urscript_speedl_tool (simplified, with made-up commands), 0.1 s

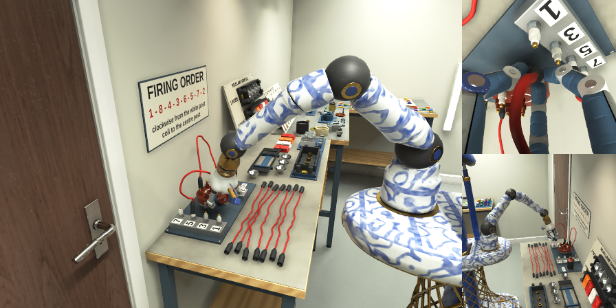R -60 511 863, -24 90 35, -97 -26 1, 14, tips 0 -21 148, 11 6 147, -11 6 147. Base. Camera 623, -1 37 93, 100 3 0

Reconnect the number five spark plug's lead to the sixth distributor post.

speedl(in_tool([-0.005, 0.003, -0.006, -0.23, -0.49, -0.07]), a=5)
rq_move(255)
set_thumb([0.000, 0.010, -0.014])
set_index([0.000, 0.000, 0.000])
set_middle([0.000, 0.000, 0.000])
set_base([0.000, 0.000, 0.00])
